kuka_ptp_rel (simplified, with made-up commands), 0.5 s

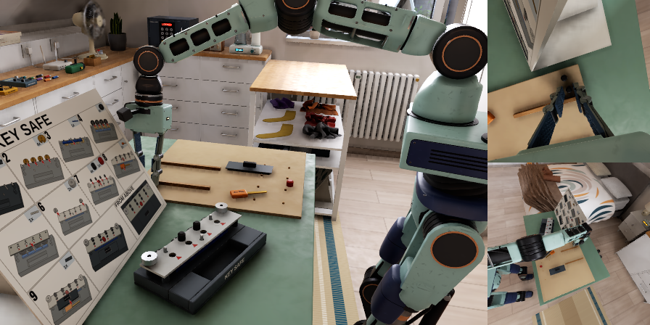R joints -4 75 36 50 -32 62 -70, 664 241 34, -2 13 -99, 98 17 1, 24. Torso joints 438. Base. Camera 120 995 476, 33 -86 -40, -92 -38 5

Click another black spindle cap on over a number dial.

PTP_REL {A1 -0.09, A2 0.12, A3 -0.01, A4 -0.22, A5 0.00, A6 0.08, A7 -0.02}
GRIP(6.8)
